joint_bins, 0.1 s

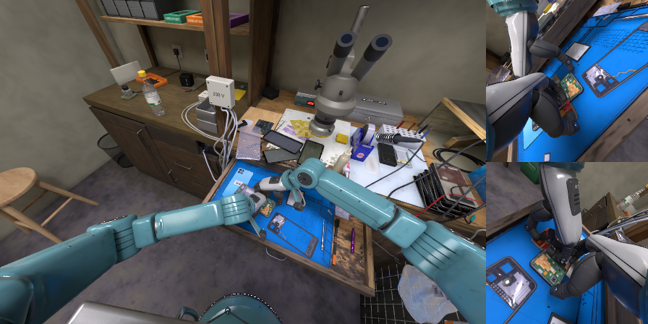R joints 60 26 -67 90 61 -58 -18, 508 -44 27, -2 -6 -100, 34 94 -7, 63, tips 15 7 124, 21 86 126, 4 86 125. L joints 45 19 -70 106 11 -74 49, 451 0 7, -3 2 -100, -91 42 3, 14, tips 17 -27 107, 18 -67 107, 6 -43 75. Torso joints 197. Base. Camera 194 11 585, 65 9 -75, 14 -99 0

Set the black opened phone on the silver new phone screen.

128 128 128 127 128 129 127 169 128 128 128 128 128 128 129 128 128 127 129 128 130 128 127 128 38 128 128 128 128 128 128 128 128 128 128 128 128 128
